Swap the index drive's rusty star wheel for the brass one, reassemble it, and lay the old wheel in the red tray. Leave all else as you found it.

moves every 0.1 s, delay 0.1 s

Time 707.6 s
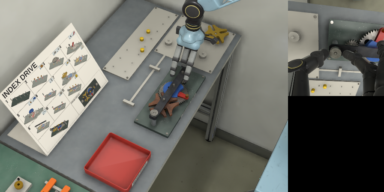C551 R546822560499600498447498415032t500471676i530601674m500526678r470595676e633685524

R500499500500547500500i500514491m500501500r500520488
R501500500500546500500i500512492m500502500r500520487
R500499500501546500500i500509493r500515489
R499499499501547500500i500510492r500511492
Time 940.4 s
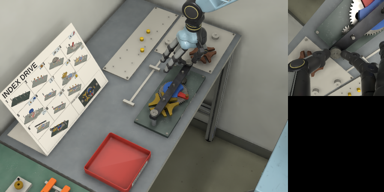C551 R546823560498600500401498484022t500475676i530604672m500521678r470600675e621678513

R499499498500547500500i500495502r500499500
R499499498500546500500
R499499498501542500500i500495502r500499500
R499499498501535500500i500495502r500498501
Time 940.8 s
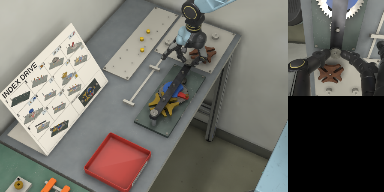C551 R546823560498600501415498553022t500475676i530599674m500521678r470598675e613675506

R499499498500528500500
R498499498500526500500r500497501
R498499499500526500500
R498499499500525500500
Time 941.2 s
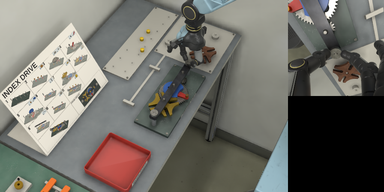C551 R546823560499600502450498586022t500476676i530595676m500521678r470596676e608674502

R498499499500525500500e493499495
R498499499500526500500
R498499499500526500500
R498499499500525499500
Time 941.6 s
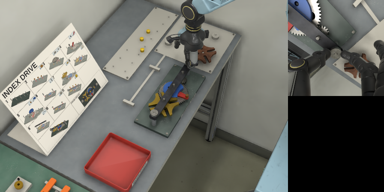C551 R546823560499600502488498599022t500476676i530595676m500521678r470594676e605673499

R498499499500525499500
R498499499500526500500
R498499499501526500500
R498499499501525500500
